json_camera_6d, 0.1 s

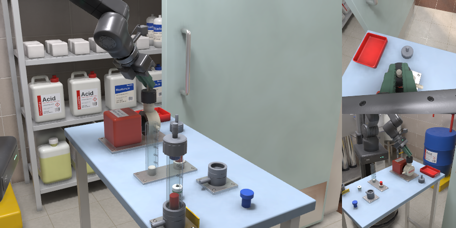R -68 -93 1173, 40 54 74, 79 20 -58, 10. Camera 470, 1 -95 -32
{"arm": {"position": [-0.068, -0.093, 1.173], "rotation": [0.456, -0.820, 0.347, 0.793, 0.196, -0.577], "gripper": 0.010}}

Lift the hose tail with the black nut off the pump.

{"arm": {"position": [-0.068, -0.098, 1.172], "rotation": [0.455, -0.820, 0.348, 0.793, 0.196, -0.577], "gripper": 0.001}}
